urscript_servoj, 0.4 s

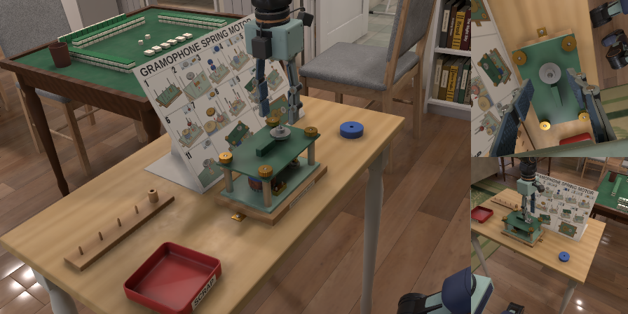R joints -19 24 -45 103 18 60 74, 473 -135 169, 0 -1 -100, -96 28 0, 60. Torso joints 278. Camera 189 698 611, 36 -77 -53, -92 -37 -10
servoj([-0.3371, 0.4202, -0.7843, 1.8005, 0.3208, 1.0551, 1.2886])
rq_move(145)
set_torso([0.278])

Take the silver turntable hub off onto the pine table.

servoj([-0.3267, 0.4380, -0.7722, 1.8232, 0.3378, 1.0188, 1.2733])
